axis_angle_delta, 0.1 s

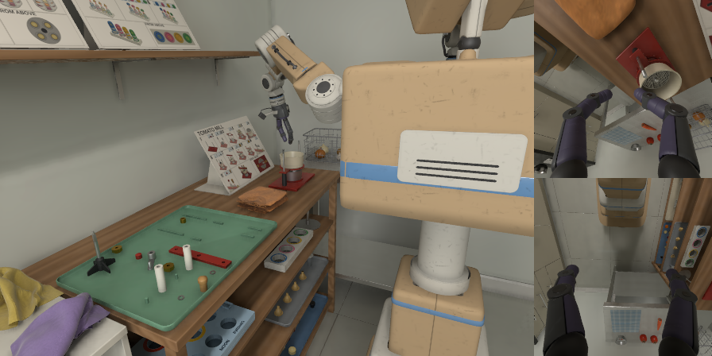R 284 15 328, 0 0 -100, 0 100 0, 126, tips 0 -74 146, 0 74 147. L 420 580 224, 17 -15 -97, 66 75 0, 32, tips 0 25 146, 0 -24 146. Base. Camera -770 26 518, 83 46 -33, 47 -88 -5

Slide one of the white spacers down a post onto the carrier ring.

right position: -0.1 0.0 0.0; rotation: 0.45 -0.89 0.11 0.1; thumb: 0.0 0.0 0.0; index: 0.0 0.0 0.0
left position: -0.1 0.0 0.3; gripper: 3.1; thumb: 0.0 0.0 0.0; index: 0.0 0.0 0.0
